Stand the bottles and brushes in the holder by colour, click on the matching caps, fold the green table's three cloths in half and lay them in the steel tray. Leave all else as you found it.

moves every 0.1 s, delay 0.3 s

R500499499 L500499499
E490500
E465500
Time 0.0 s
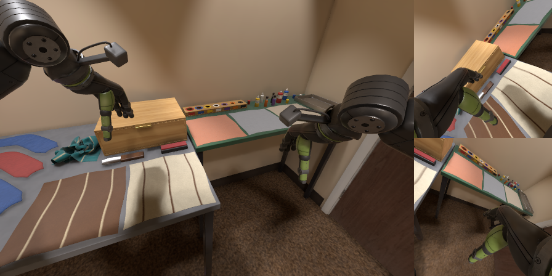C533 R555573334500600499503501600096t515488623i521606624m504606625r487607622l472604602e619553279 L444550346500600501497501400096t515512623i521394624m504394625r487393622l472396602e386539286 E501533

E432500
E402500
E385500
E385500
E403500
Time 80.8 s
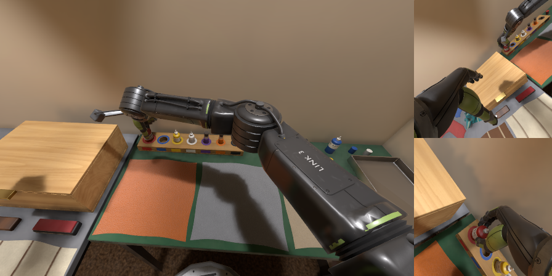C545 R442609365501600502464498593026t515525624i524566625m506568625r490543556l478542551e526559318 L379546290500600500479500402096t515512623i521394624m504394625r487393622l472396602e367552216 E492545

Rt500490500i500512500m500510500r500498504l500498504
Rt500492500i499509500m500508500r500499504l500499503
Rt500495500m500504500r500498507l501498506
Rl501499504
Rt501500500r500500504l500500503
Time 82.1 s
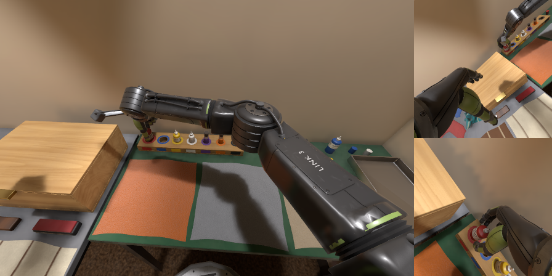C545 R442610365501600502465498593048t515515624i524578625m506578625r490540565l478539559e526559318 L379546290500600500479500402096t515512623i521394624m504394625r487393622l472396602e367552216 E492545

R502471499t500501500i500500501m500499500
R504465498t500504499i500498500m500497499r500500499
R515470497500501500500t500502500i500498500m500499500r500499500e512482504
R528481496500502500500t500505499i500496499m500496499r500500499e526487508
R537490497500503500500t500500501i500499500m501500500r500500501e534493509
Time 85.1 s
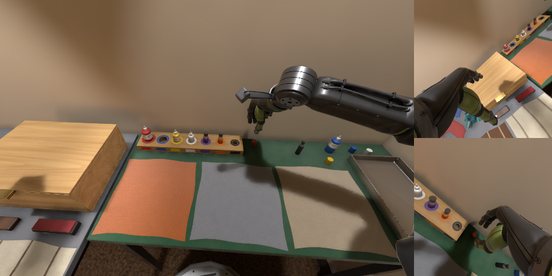C545 R541592357501600501493499600034t515522625i524572625m506572625r490540566l479539559e612553298 L378546290500600500479500402096t515512623i521394624m504394625r487393622l472396602e367552216 E492545

R539499497500504500500e516498473
R538500496500503500500e515499472
R538500496500503500500
R537501497500503500500
R533509498500503500500
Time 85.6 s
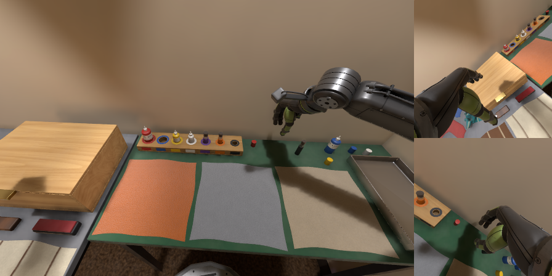C545 R562593355500600500500500600034t515522625i524572625m506572625r490540566l479539559e623554282 L378546290500600500479500402096t515512623i521394624m504394625r487393622l472396602e366552216 E492545

R528518498500503500500
R521527499
R515531499500501500500
R509531500500501500500
R503528500
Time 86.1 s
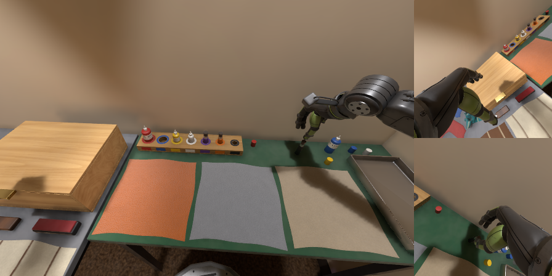C545 R581597353500600500506500600034t515522625i524572625m506572625r490540566l479539559e629554269 L378546290500600500479500402096t515512623i521394624m504394625r487393622l472396602e366552216 E492545

R500522500
R499514500
R500507500
hold
hold
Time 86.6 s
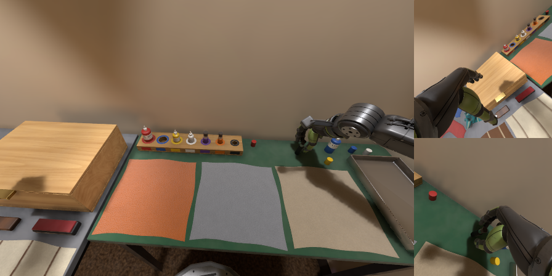C545 R585613353500600500507500600034t515522625i524572625m506572625r490540566l479539559e629556266 L378546290500600500479500402096t515512623i521394624m504394625r487393622l472396602e366552216 E492545

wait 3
R499500501
hold
R499500501
hold
hold
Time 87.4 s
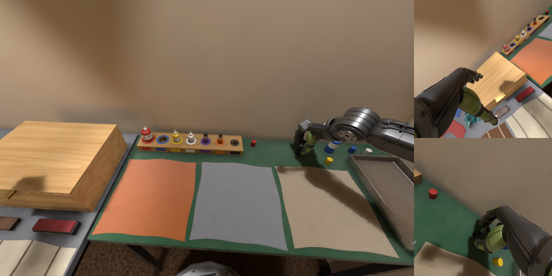C545 R585615353500600500507500600034t515522625i524572625m506572625r490540566l479539559e629557267 L378546290500600500479500402096t515512623i521394624m504394625r487393622l472396602e366552216 E492545

Rt500506500i500496500m500495500
hold
Rt500506500i500496500m500495500
Rt500505500i500495500m500495500
Rt500505500m500495500
Rt500504500i500495500m500495500
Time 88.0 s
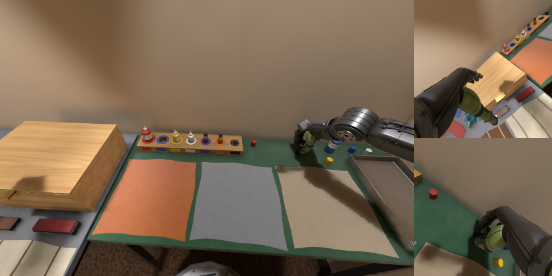C545 R585615353500600500507500600027t515526625i524569625m506568625r490540566l479539559e629557267 L378546290500600500479500402096t515512623i521394624m504394625r487393622l472396602e366552216 E492545

Rt500505500i500495500m500495500
Rt500505500i500495500m500495500
Rt500500499i500495500m501500500
Rt500500499i500495500m500500499
Ri500495500
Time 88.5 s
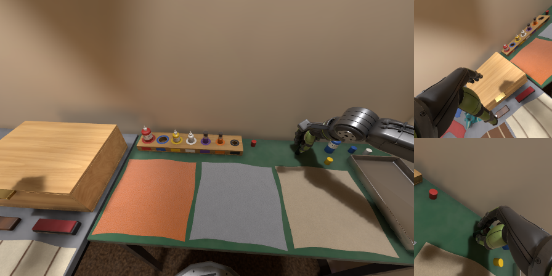C545 R585615353500600500507500600014t515533625i524562625m506561625r490540566l479539559e629557267 L378546290500600500479500402096t515512623i521394624m504394625r487393622l472396602e366552216 E492545

Ri500495500
Rt500502500i500499500m500499500
Rt500506498i499498498m500497499r500500498l500500499
Rt501509498i499497498m500496499r500500497l500500497
Rt501508498
